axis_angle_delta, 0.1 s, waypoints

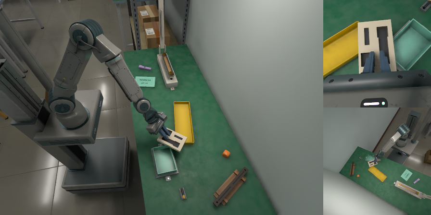R 573 -154 85, 51 -31 -80, -53 -85 -1, 11. Base. Camera 520 -583 888, 4 61 -79, 100 -6 0

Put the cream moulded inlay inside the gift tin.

position: 0.1 -1.2 -0.2; rotation: -0.02 -0.01 -1.00 13.9; gripper: 0.8
base: 0.0 0.0 0.0
